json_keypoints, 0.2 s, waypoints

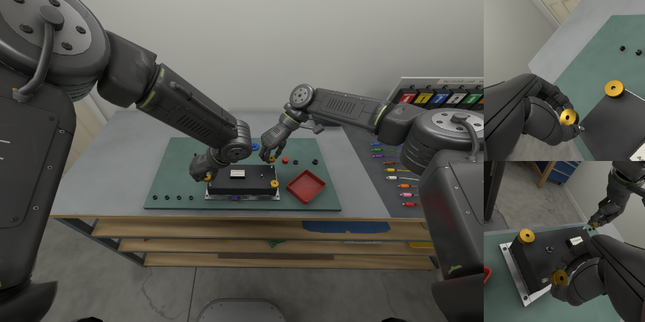R 539 -99 112, 0 0 -100, -48 88 0, 19, tips 12 24 104, 20 55 105, 5 56 105, -8 36 47, -19 35 42. L 462 106 112, 0 0 -100, -19 -98 0, 19, tips 13 -22 104, 19 -54 105, 5 -54 105, -9 -36 47, -19 -35 42. Base. Head 0 49. Camera 134 -1 561, 66 0 -75, 0 -100 0
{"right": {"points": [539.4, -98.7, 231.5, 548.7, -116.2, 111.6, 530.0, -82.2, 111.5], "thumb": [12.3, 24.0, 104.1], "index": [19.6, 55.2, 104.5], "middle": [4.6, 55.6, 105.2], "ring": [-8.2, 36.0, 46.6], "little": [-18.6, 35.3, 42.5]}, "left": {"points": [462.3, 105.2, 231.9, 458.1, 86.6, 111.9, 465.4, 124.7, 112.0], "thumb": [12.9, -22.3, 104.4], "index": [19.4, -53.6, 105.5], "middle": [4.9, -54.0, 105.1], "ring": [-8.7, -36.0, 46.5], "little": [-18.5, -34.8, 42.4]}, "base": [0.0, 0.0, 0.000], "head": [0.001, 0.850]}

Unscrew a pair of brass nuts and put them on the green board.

{"right": {"points": [586.7, -77.5, 234.4, 585.9, -90.7, 114.4, 588.1, -66.1, 114.3], "thumb": [14.2, 37.1, 100.6], "index": [18.9, 50.4, 103.5], "middle": [4.6, 48.9, 102.9], "ring": [-8.3, 36.2, 46.3], "little": [-18.1, 34.4, 43.3]}, "left": {"points": [482.2, 144.1, 233.2, 474.4, 136.1, 113.1, 490.2, 153.8, 113.3], "thumb": [14.3, -37.3, 100.0], "index": [17.6, -42.8, 101.8], "middle": [4.9, -48.0, 102.9], "ring": [-8.8, -36.2, 46.3], "little": [-18.1, -34.8, 42.8]}, "base": [-0.3, -0.3, 0.000], "head": [-0.015, 0.850]}
